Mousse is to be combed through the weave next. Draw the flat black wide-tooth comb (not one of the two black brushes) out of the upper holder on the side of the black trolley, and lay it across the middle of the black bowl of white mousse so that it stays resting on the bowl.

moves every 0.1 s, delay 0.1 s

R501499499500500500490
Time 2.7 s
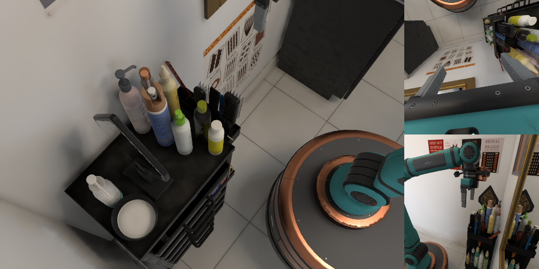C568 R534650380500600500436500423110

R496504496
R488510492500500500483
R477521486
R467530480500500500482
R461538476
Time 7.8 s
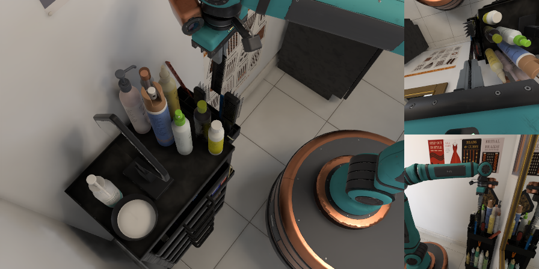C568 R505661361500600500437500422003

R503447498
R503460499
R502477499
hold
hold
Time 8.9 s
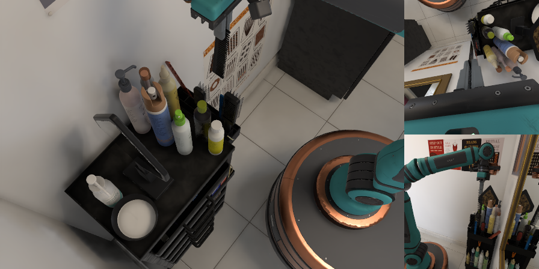C568 R506643360500600500437500422003

R519505448487509505500
R516512440485510508500
R511519437485510511500
R504527439486511513500
R497532442486511515500
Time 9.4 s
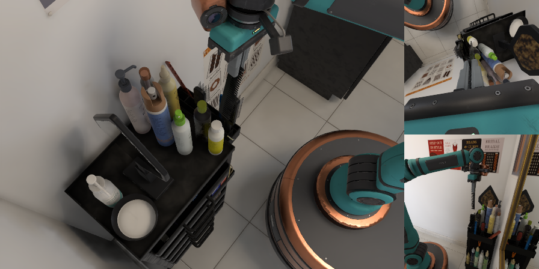C568 R512646339491598483429482432003

R491536446487511517500
R488539449488511518500
R485541452489512519500
R483542455490512519500
R481542459491512520500
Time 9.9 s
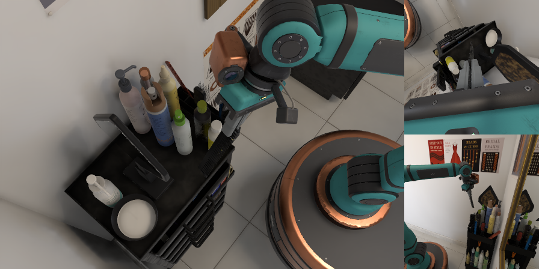C568 R508662316465589470427455450003

R479541462491511520500
R477540466492511520500
R475538469492511520500
R473536473493511520500
R471534477493511520500
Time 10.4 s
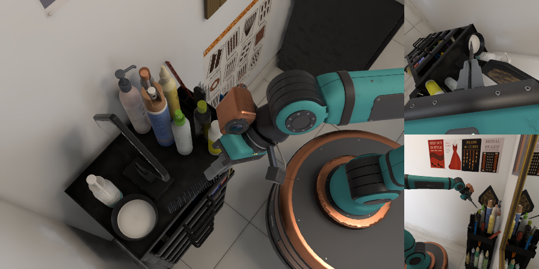C568 R498679300438571468436430468003

R470532481493511520500
R469532484493511520500
R468532486494511521500
R467532489494511521500
R468532491494511520500
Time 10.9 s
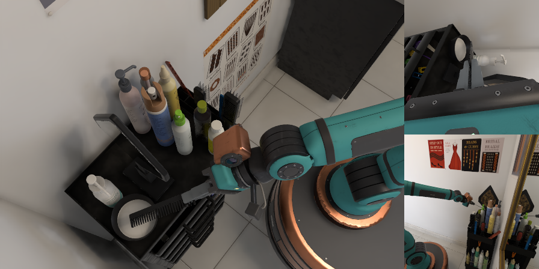C568 R485694292416547474455412485003

R470531494494510518500
R476527496495508515500
R483521498497506511500
R491512499498503507500
hold
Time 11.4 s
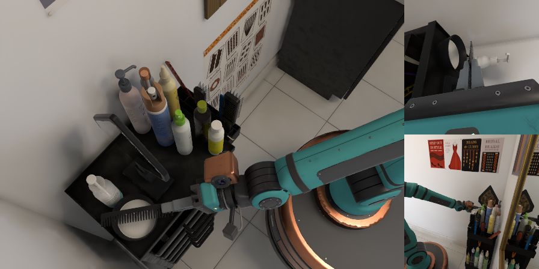C568 R473706290404524484477403497003

hold
hold
hold
R500502500500501503500
R500506500500500505500
R500511500499500508500
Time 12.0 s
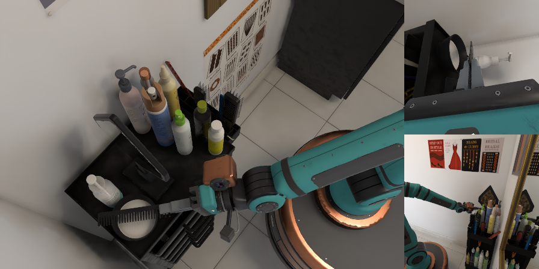C568 R472708290403520485480402498003

R500513500499500508500
R500514499499500507500
R500514499500500505500
R501512500
R501510500500500502516
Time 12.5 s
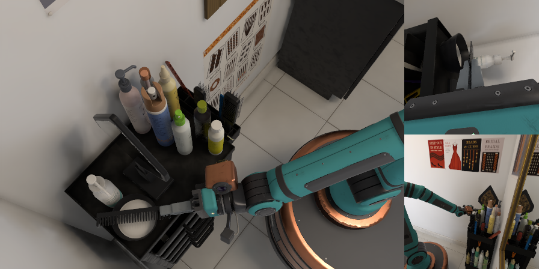C568 R471714290402511485490401499003

hold
R501503500
hold
R501499500500500500515
hold
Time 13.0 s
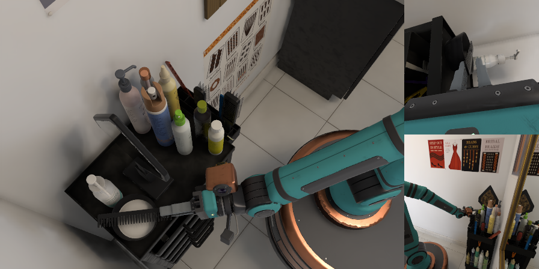C568 R471717290402509485491400499019

R500498500500500500514
hold
hold
hold
R509499501
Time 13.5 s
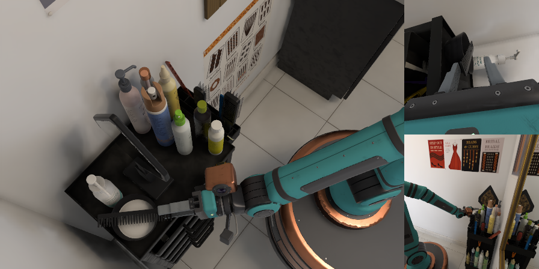C568 R471717290402509485491400499048

R518499502
R529498504
R535495504
R538485504
R538473504
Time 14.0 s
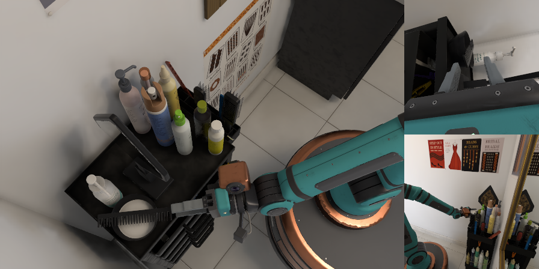C568 R480716291402509485491400499048

R532462503
R525457503
R516461501
R510469500
R505481499
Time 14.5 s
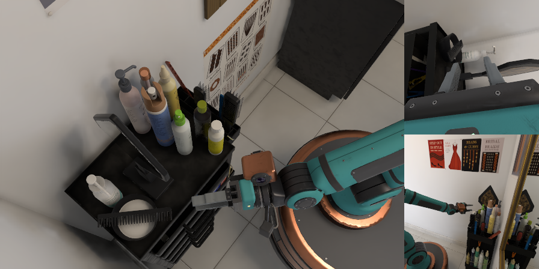C568 R491701292402509485491400499048

hold
hold
R501499500
hold
hold
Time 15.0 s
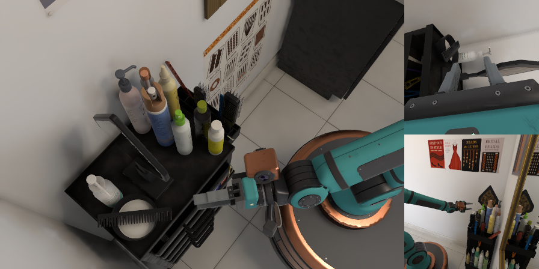C568 R492698292402509485491400499048

hold
hold
hold
hold
hold
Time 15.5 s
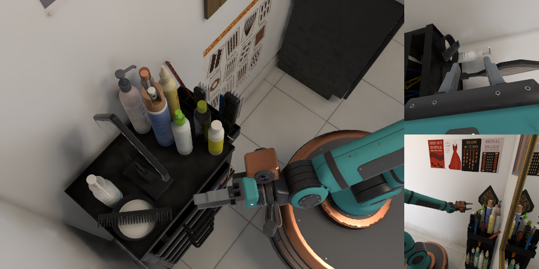C568 R492698292402509485491400499048

done
